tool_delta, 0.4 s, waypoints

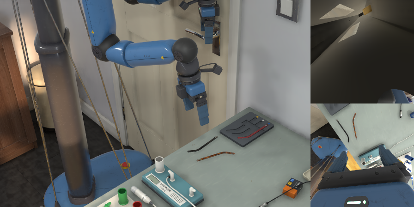R 76 948 1258, 14 99 -5, 39 -10 -91, 94. L 144 904 1696, 0 100 0, 6 0 -100, 94. Camera 1947, -3 58 81, 100 6 0

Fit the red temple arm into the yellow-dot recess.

R509497505500500500474 L500500498500502500500
